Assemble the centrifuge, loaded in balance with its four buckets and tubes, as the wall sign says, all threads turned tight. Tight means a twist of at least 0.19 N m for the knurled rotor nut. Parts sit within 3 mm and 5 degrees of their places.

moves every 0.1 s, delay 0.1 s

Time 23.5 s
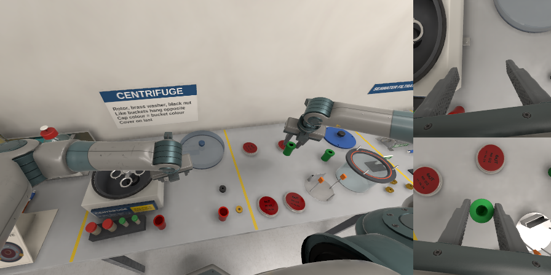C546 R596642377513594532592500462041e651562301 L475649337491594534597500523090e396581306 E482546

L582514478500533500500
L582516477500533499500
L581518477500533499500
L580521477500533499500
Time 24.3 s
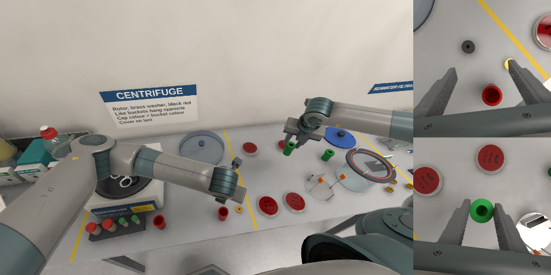C546 R596643377513594532592500462041e651562301 L526664324516594531588501452090e432587315 E482546

L540539487501524499500
L522529492501516499500
hold
hold
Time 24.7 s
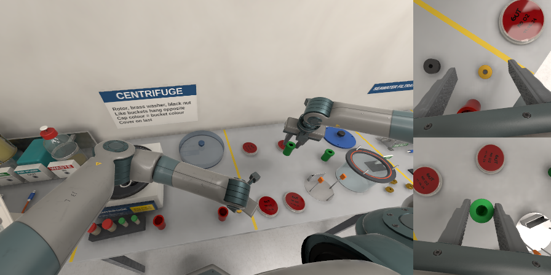C546 R596643377513594532592500462041e651562301 L537674321523593527575501434090e439591314 E482546

L500501498
hold
hold
L500508499499500500464
R499498498501500499500 L499516499499500500460
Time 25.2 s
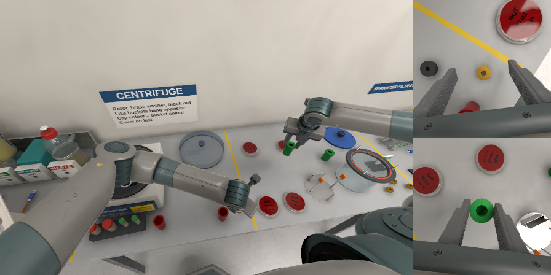C546 R596643377513594532592500462041e651562301 L537675321523593527575500434085e439591313 E482546

L499521499500500500476e501516493
L499521498
L499518498
L499514498
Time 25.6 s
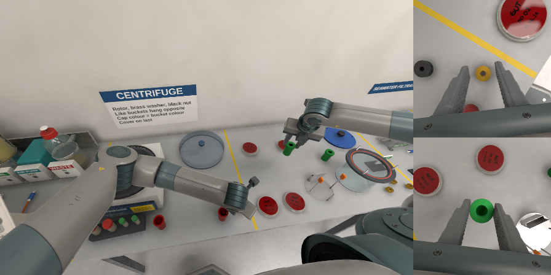C546 R596643377514593533592500462041e651562301 L537681321523594527575500434045e440596311 E482546

L500508499
hold
hold
L499499499500500500460
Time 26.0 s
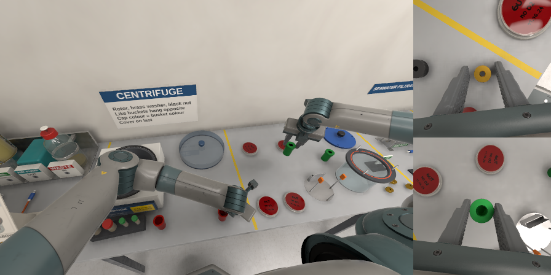C546 R596643377514593533592500462041e651562301 L537684321523593527575500434045e440598311 E482546

L499499498500500500460
L499499498500500500471
hold
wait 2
L497486500500499499500
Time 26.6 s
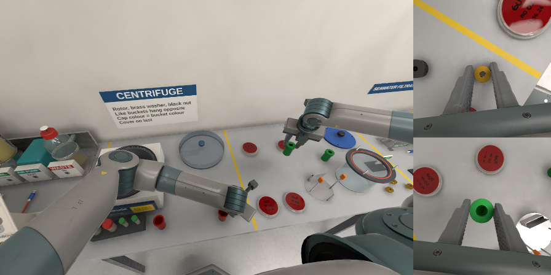C546 R596643377514593533592500462041e651562301 L537684321523594527575500434029e440598311 E482546

L493472501500496499500
L478457505500492500500
L463450509500489500500
L447451513500486500500
